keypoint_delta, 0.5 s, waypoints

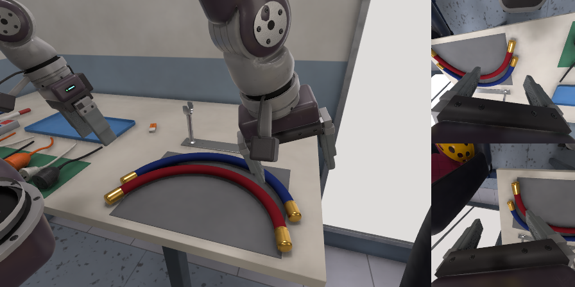R 111 224 309, 36 92 18, -93 33 15, 94. L -259 225 445, 27 95 12, -77 14 62, 94. Camera 405, -2 50 86, 100 4 0

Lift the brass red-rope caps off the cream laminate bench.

R499581500 L500581500501501501501500501
